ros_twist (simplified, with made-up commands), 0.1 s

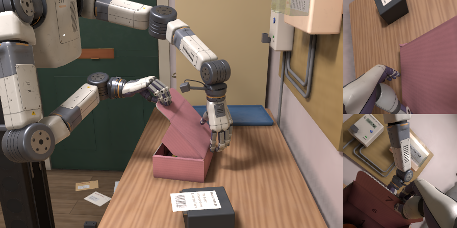R 434 -25 991, 75 -8 -66, 66 -2 75, 0, tips 16 42 124, 21 54 125, 4 53 125, -12 52 121, -27 51 109. L 569 -7 873, -22 55 -80, -37 72 59, 93, tips 15 7 124, 21 -100 126, 4 -102 126, -12 -102 121, -28 -101 104. Base. Camera 569 -1084 1331, -11 94 -34, 99 10 -2

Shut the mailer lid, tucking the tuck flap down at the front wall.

right_twist: {linear: {x: 0.000, y: 0.000, z: 0.000}, angular: {x: 0.00, y: 0.00, z: 0.00}}
right_gripper: {position: 0.000}
right_thumb: {thumb_x: 0.000, thumb_y: 0.000, thumb_z: 0.000}
right_index: {index_x: 0.000, index_y: 0.000, index_z: 0.000}
right_middle: {middle_x: 0.000, middle_y: 0.000, middle_z: 0.000}
right_ring: {ring_x: 0.000, ring_y: 0.000, ring_z: 0.000}
right_little: {little_x: 0.000, little_y: 0.000, little_z: 0.000}
left_twist: {linear: {x: -0.004, y: 0.001, z: -0.002}, angular: {x: 0.00, y: 0.00, z: 0.00}}
left_gripper: {position: 0.094}
left_thumb: {thumb_x: 0.000, thumb_y: 0.000, thumb_z: 0.000}
left_index: {index_x: 0.000, index_y: 0.000, index_z: 0.000}
left_middle: {middle_x: 0.000, middle_y: 0.000, middle_z: 0.000}
left_ring: {ring_x: 0.000, ring_y: 0.000, ring_z: 0.000}
left_little: {little_x: 0.000, little_y: 0.000, little_z: 0.000}
cmd_vel: {linear: {x: 0.000, y: 0.000}, angular: {z: 0.00}}
